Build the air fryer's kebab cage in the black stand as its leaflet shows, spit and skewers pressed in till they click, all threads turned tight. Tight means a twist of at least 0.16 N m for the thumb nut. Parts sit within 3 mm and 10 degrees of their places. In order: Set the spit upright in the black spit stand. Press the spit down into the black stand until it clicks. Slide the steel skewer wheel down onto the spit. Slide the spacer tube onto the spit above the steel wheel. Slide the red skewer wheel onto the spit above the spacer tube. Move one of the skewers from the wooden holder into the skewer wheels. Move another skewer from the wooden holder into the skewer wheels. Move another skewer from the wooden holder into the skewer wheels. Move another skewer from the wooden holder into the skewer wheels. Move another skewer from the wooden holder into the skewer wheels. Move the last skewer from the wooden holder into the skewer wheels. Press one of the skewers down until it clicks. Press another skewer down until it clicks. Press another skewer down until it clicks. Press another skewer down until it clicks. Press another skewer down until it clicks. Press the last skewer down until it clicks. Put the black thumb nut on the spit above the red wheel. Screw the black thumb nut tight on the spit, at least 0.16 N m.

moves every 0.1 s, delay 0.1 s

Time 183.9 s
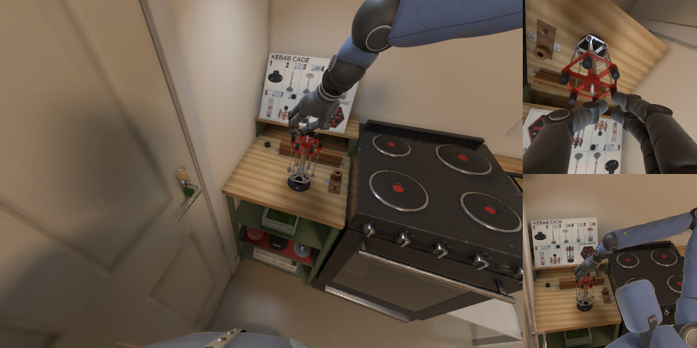C547 R533596398479587545402482490006t500485676i515514679m485513678e644488313

R498515510
R499517502
R500513498
R501510498
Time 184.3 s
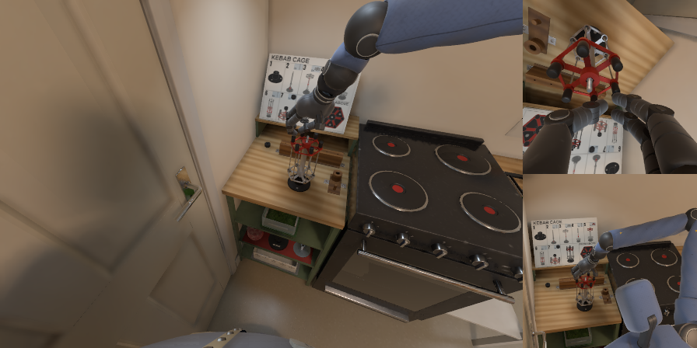C547 R533600402479586545402481490005t500485676i515513676m485513678e642492318

R501500499
R502490501i500500503e500494495
R512486510e506496491
R522487517e512502490
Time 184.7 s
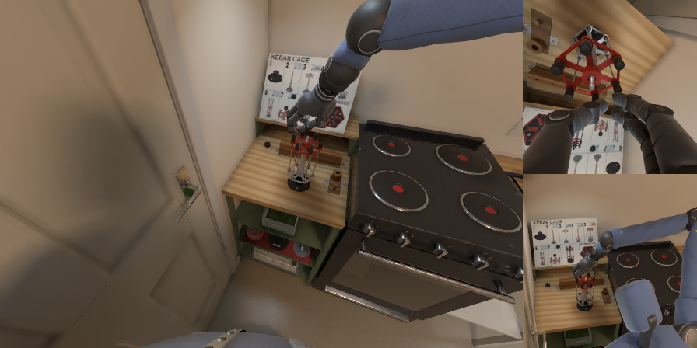C547 R534598403479587545402482490006t500485676i515514679m485513678e642491316

R522499515i500499499e513509494
R516509512e509512500
R508516506i500500499e506513504
R502517502e503512505
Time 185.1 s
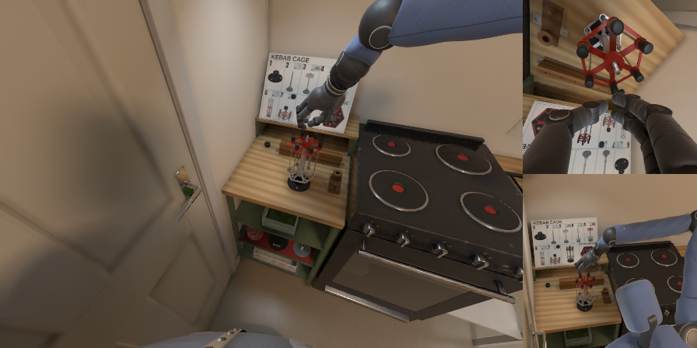C547 R542599410479587545402482490005t500485676i515512678m485513678e646493314

R499513499
R500510499
R501501499i500501503
R503490498
